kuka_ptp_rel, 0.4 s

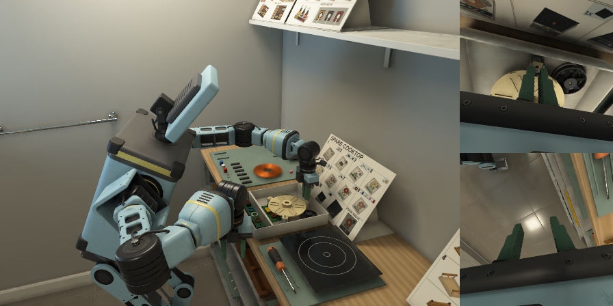R joints 149 73 -112 135 -76 90 -32, 351 -306 152, 0 1 -100, 100 4 0, 44. L joints 116 17 -93 55 92 -88 57, 646 149 67, -1 0 -100, 31 -95 0, 8. Torso joints 410. Base. Camera 395 -1115 855, -5 91 -42, 100 3 -4

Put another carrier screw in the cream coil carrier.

L: PTP_REL {A1 -0.46, A2 -0.39, A3 0.01, A4 -0.83, A5 -0.05, A6 0.10, A7 -0.61}
L: GRIP(0.0)
